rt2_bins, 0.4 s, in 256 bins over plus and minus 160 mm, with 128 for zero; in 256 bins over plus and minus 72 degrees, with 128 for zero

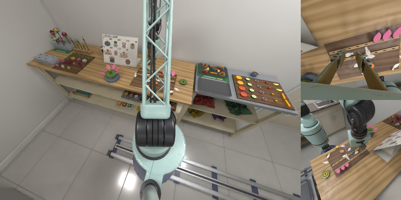R 272 -715 122, 4 10 -99, -92 38 0, 45. Base. Camera 2 141 745, 18 -55 -81, -95 -31 0

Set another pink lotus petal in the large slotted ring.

0 57 90 112 130 127 160 190 128 128 128
